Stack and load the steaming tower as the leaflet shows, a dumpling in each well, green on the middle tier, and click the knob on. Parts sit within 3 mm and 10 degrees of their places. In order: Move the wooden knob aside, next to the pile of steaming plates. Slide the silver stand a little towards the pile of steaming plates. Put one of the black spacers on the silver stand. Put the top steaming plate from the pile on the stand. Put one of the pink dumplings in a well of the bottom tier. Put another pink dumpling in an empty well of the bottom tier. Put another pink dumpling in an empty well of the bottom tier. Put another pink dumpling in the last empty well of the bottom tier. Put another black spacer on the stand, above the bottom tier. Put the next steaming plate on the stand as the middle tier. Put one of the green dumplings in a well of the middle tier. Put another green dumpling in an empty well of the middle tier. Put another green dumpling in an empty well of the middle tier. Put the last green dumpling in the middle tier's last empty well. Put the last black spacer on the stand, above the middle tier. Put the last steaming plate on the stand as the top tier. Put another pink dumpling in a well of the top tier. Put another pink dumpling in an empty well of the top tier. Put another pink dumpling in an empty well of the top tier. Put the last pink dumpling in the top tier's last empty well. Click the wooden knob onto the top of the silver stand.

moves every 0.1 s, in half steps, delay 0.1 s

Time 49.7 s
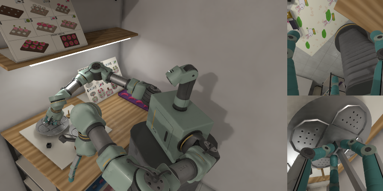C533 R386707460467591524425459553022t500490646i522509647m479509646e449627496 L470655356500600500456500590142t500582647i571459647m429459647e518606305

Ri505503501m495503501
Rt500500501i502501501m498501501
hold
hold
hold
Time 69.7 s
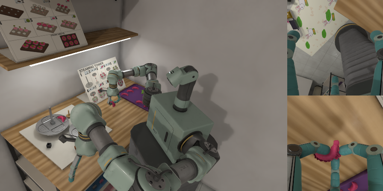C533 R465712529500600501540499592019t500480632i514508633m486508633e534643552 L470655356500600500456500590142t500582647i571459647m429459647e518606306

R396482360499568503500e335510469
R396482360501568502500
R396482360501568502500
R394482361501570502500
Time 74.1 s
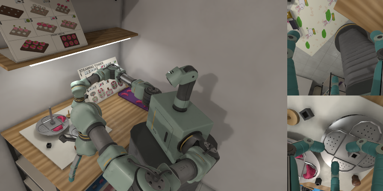C533 R425705475495600504569506428045t500469632i526516633m473515632e471641529 L470654356500600500456500590142t500582647i571459647m429459647e518606306

R591506635496590502500
R588506638494590501500e639512576 Le496504502
R587506641494590501500
R587508641493590499500
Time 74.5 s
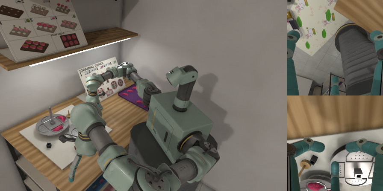C533 R440706498496600504524505403045t500469632i526516633m473515632e494642544 L470655356500600500456500590142t500582647i571459647m429459647e518606306

R587510641495590498500
R586508643494590496500e635518527
R584508644497590497500e631520518
R583508642497590497500e620520510
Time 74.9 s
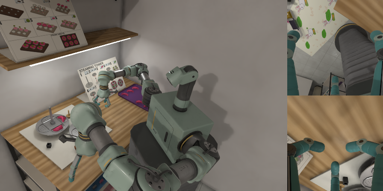C533 R454708521498600502473501404045t500469632i526516633m473515632e519644551 L470655356500600500456500590142t500582647i571459647m429459647e518606305

R583508642497590497500e608518502
R583510642497590499500
R583510642499590498500
R583510642500590500500
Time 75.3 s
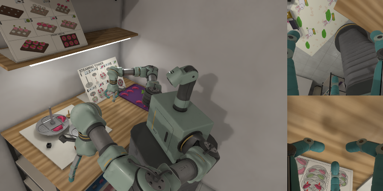C533 R468710544500600500429499430045t500469632i526516633m473515632e538648552 L470655356500600500456500590142t500582647i571459647m429459647e518606306

R583512641502586499500e559516491
R582514639502584499500e546522490
R575518629502574499500
R565520611500564500500
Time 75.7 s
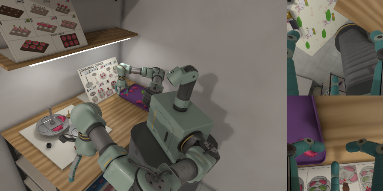C533 R481712568500600499404500473045t500469632i526516633m473515632e550650550 L470655356500600500456500590142t500582647i571459647m429459647e518607305

R552524586502548499500
R536530556502530499500
R520526530502516499500
R510516513
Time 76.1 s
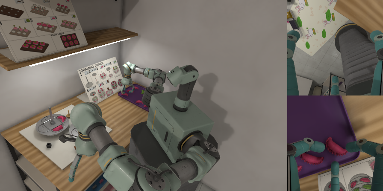C533 R491717584500600499400500504045t500469632i526516633m473515632e552654549 L470655356500600500456500590142t500582647i571459647m429459647e518606305

hold
hold
hold
hold
hold
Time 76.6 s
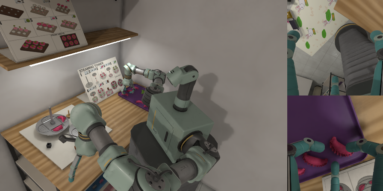C533 R491719585500600500400500506045t500469632i526516633m473515632e552654549 L470655356500600500456500590142t500582647i571459647m429459647e518606305

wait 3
R501510502501506502500
R502522505501510502500
R502532505500510500500
R502530504
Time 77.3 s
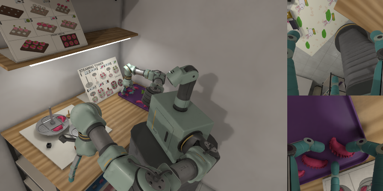C533 R491722586500600500401500510045t500469632i526516633m473515632e551657549 L470655356500600500456500590142t500582647i571459647m429459647e518606305

R501520502
hold
hold
hold
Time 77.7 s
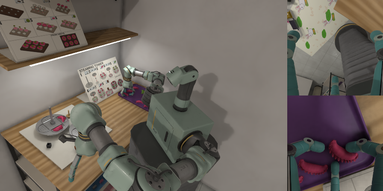C533 R491725586500600500401500511045t500469632i526516633m474515632e550658549 L470655356500600500456500590142t500582647i571459647m429459647e518606305

R504498498t500502500i497498500m503498500
Rt500510500i490494500m510494500
Rt500506500
Rt500504500i496497500m504498500
Rt500502500i497498500m503499500
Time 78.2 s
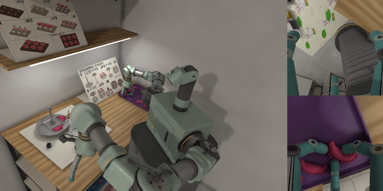C533 R491725586500600500401500511029t500476632i519511633m481511633e551658549 L470655356500600500456500590142t500582647i571459647m429459647e518606305

Rm502499500
Rt500503500
Rt500501500i497499499m502499499
R502500499t500502499i495497498m505497498
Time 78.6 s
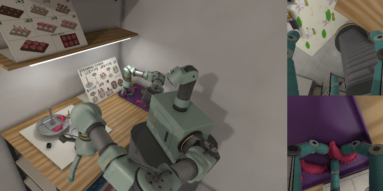C533 R491725586500600500401500511025t500479633i517510633m483510633e551658549 L470655356500600500456500590142t500582647i571459647m429459647e518606305

hold
R502498499t500502499
Rt500502499i497498498
Ri498499499
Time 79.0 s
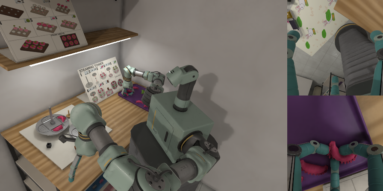C533 R491725586500600500401500511020t500480632i515508632m485508632e550658549 L470655356500600500456500590142t500582647i571459647m429459647e518606305

Rt500500501i500500501m500501501
hold
hold
R502496499i499500500m501500500
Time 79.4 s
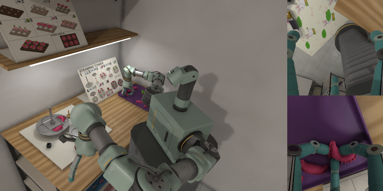C533 R491725586500600500401500511021t500480633i515508633m485508633e551658549 L470655356500600500456500590142t500582647i571459647m429459647e518606305

R500484496
R496468486501496502500
R482456460501486502500
R469452431501476502500e505484502
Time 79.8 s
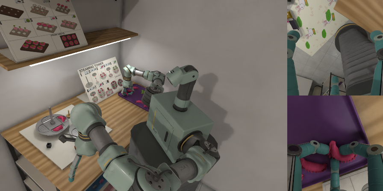C533 R491723585500600500401500510021t500480633i515509633m485508633e551657549 L470655356500600500456500590142t500582647i571459647m429459647e518606305

R451454395501462502500e499486503
R440458371501452502500e485490505
R431464356503444501500
R429468350503442503500
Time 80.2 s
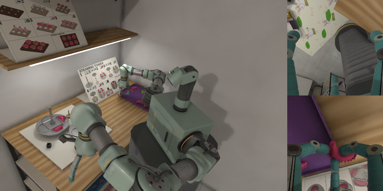C533 R482716568499600501401499489021t500480633i515509633m485508633e551654549 L470655356500600500456500590142t500582647i571459647m429459647e518607306

R427472346503440503500
R429474346503438503500
R429476346505436502500e405490507
R427476346507436501500
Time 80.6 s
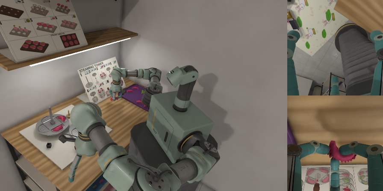C533 R469711544497600503410499456021t500480633i515509633m485508633e543652551 L470655356500600500456500590142t500582647i571459647m429459647e518607306

R424478345510436502500
R424478345513436501500
R424480345515436500500
R424480345520436500500
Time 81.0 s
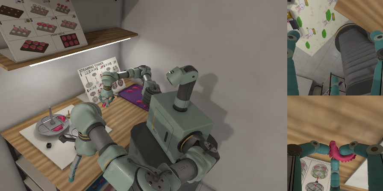C533 R456708519495600509432503426021t500480633i515509633m485508633e522648551 L470655356500600500456500590142t500582647i571459647m429459647e518606306

R423480346522436499500
R421480347523436498500
R417480349525436498500
R414480352526436495500e321470370 Le496504502
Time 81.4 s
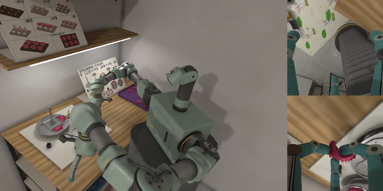C533 R442705494491598519463514408020t500480633i515509633m485508633e492642543 L470655356500600500456500590142t500582647i571459647m429459647e518606306

R411480354527436492500
R406478358526434490500
R399480363523430488500
R393480368519428485500
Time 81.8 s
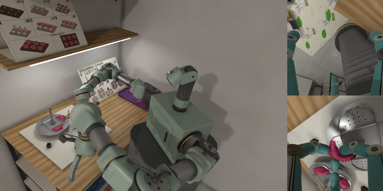C533 R424702469487594530505531405020t500480633i515509633m485508633e459636515 L470655356500600500456500590142t500582647i571459647m429459647e518607305

R384482377515424480500
R374484390510422478500
R363490408503418477500
R354498429495418478500
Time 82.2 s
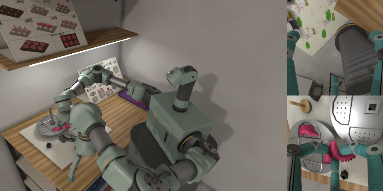C533 R406701452486594531543534417020t500480633i515509633m485508633e449633497 L470655356500600500456500590142t500582647i571459647m429459647e518607306

R356510461489422481500
R362518489482430484500
R381528514481442487500
R404536525481456491500
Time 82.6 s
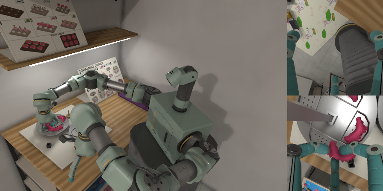C533 R382703445487597519578522441020t500480633i515509633m485508633e443634481 L470655356500600500456500590142t500582647i571459647m429459647e518607306

R437540526485470496500
R467540519
R488530512t500501500
hold
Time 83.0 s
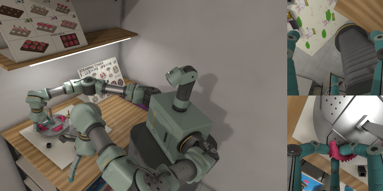C533 R371710448488599510587515454020t500480633i515509633m485508633e442641474 L470655356500600500456500590142t500582647i571459647m429459647e518607306

hold
hold
hold
hold
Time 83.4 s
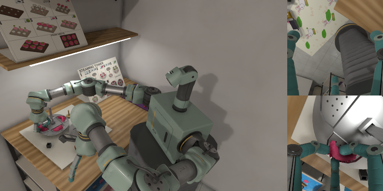C533 R371711449487599509587515454020t500480633i515509633m485508633e442643474 L470655356500600500456500590142t500582647i571459647m429459647e518607306

hold
R506496499
hold
R507496501
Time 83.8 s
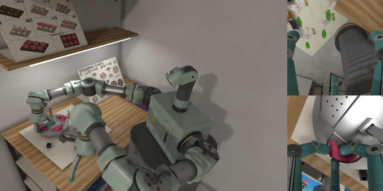C533 R371711449487599509587515454020t500480633i515509633m485508633e442643474 L470655356500600500456500590142t500582647i571459647m429459647e518607306

hold
R506496499
hold
hold
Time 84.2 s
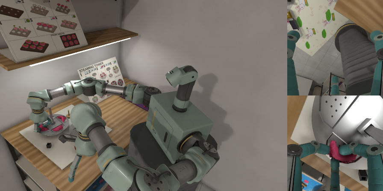C533 R371711449487599509587515454020t500480633i515509633m485508633e442643474 L470655356500600500456500590142t500582647i571459647m429459647e518607306

hold
Rt500498500i501501500m499501500
Rt500494500i507504500m493504500
R504496500t500490501i511506500m489506500
Rt500491501i510506500m490506500
